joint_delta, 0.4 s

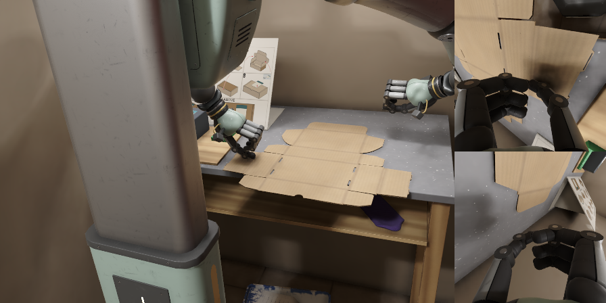R joints 60 43 -93 38 -27 58 5, 664 -326 88, 32 80 -51, -34 60 72, 0, tips 0 0 145, 23 11 109, 0 11 108, -23 11 109. L joints 61 38 -108 107 -26 -20 48, 408 12 21, 13 -52 -84, 5 85 -52, 0, tips 0 4 146, 23 -11 108, 0 -12 108, -23 -11 108. Torso joints 840. Base. Camera -622 -414 594, 80 39 -45, 39 -91 -9

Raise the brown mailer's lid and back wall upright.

R501507504512497495499500t500500500i500500500m500501500r500500500 L513442488567444371589510t500509505i500500500m500500500r500500500 T498 B500500500
